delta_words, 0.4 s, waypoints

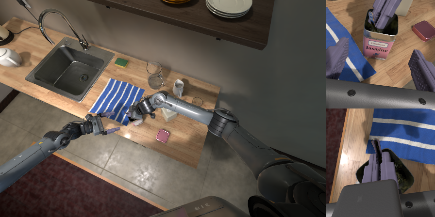R -204 751 254, -62 78 5, 8 0 100, 7. L -284 731 205, 80 47 38, 43 0 -90, 94. Base. Camera 881, 0 93 36, 100 0 0

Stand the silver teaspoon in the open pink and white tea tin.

R right 0 ccw 1 tipleft 1 open 14 L away 1 tipaway 0 B500500500
